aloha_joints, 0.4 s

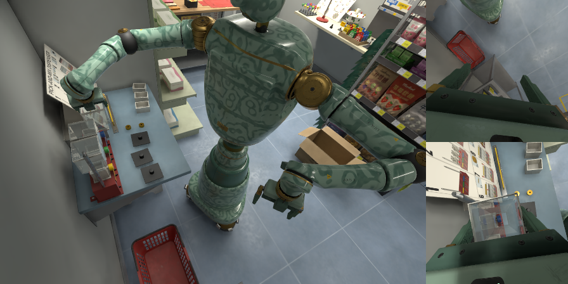R joints 78 48 -80 79 117 -142 13, 492 -428 1052, -18 -46 -87, -94 34 1, 90. L joints 40 86 -52 134 107 -98 98, 295 357 1025, 0 -1 -100, -34 94 -1, 110. Torso joints 428. Base. Camera 679 347 1680, -52 -37 -77, -68 73 10
[0.697, 1.494, -0.904, 2.340, 1.863, -1.705, 1.709, 1.00, 1.366, 0.830, -1.391, 1.374, 2.039, -2.485, 0.224, 0.82, 0.428, 0.000, 0.000, 0.000]

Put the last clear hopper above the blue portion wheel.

[0.697, 1.496, -0.904, 2.341, 1.863, -1.702, 1.707, 1.00, 1.354, 0.690, -1.292, 1.058, 1.828, -2.390, -0.049, 0.72, 0.428, 0.000, 0.000, 0.000]
